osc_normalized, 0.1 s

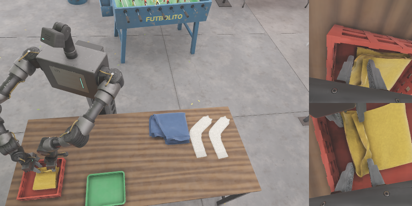R 576 -118 844, 7 31 -95, 90 39 19, 30. L 538 -29 844, 23 -7 -97, 90 39 19, 30. Base. Camera 768 636 2239, -57 -10 -82, -27 96 8

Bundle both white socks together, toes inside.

[0.000, -0.001, 0.018, 0.000, 0.000, 0.000, 0.45, -0.002, 0.002, 0.015, 0.000, 0.000, 0.000, 0.45, 0.000, 0.000, 0.000]
